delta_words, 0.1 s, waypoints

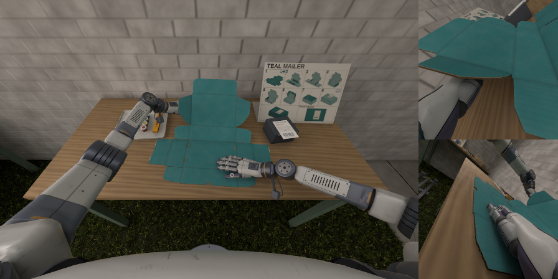R 120 636 314, -35 93 13, -88 -37 29, 32, tips 56 103 76, 27 145 95, 4 155 100, -18 146 96, -39 122 87. L -127 554 616, 24 95 21, -87 31 -37, 27, tips 58 -103 74, 26 -138 104, 5 -153 102, -18 -145 97, -40 -123 85. Base. Head 0 50. Camera 1365, 0 76 65, 100 0 0

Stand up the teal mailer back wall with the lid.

R right 6 down 25 near 6 tipnear 2 ccw 3 tipright 5 close 14t501498503i501487513m503486514r502488512l500498503 L up 21 near 20 tipnear 4 cw 5 tipright 1 open 1t502500499i501496495m500500500r500500500l500501500 B500500500 E501500
